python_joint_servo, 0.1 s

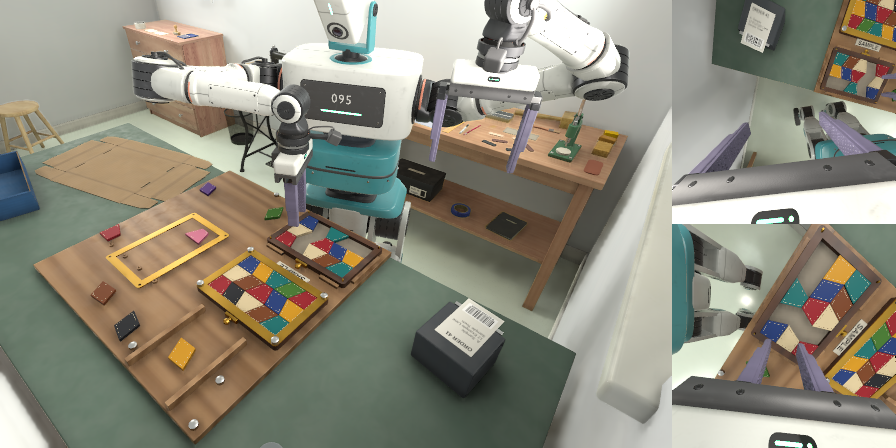R joints 106 24 -93 117 -76 86 -2, 339 -48 65, 1 0 -100, 100 7 1, 47. L joints 142 62 -102 109 126 -114 53, 330 300 261, 0 0 -100, 0 -100 0, 128. Torso joints 346. Base. Camera 1022 230 602, -76 -21 -61, -28 96 2
right.servo_j([1.846, 0.419, -1.625, 2.048, -1.328, 1.506, -0.027])
right.gripper.move(0.047)
left.servo_j([2.483, 1.077, -1.773, 1.904, 2.201, -1.987, 0.922])
left.gripper.move(0.128)
torso.move(0.346)
base.move(0.000, 0.000, 0.000)

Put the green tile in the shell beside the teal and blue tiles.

right.servo_j([1.828, 0.572, -1.596, 2.207, -1.333, 1.538, -0.320])
